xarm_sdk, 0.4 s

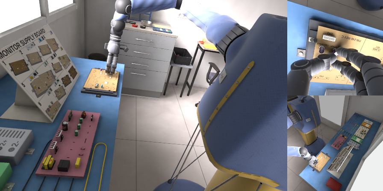R 656 -384 46, 7 18 -98, -34 93 14, 0, tips 0 -8 175, 15 12 178, -15 2 175. Camera 427 577 531, 0 -84 -53, -98 -11 17
arm.set_servo_cartesian([655.9, -383.7, 46.2, 171.8, 7.3, -160.6])
arm.set_gripper_position(0)
arm.move_thumb(0.0, -8.4, 175.2)
arm.move_index(15.2, 12.4, 177.7)
arm.move_middle(-15.2, 1.6, 174.6)

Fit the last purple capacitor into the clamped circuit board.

arm.set_servo_cartesian([654.7, -381.6, 47.0, 171.9, 7.5, -160.6])
arm.move_thumb(0.0, -9.8, 175.6)
arm.move_index(15.2, 14.4, 177.8)
arm.move_middle(-15.2, 3.5, 174.6)
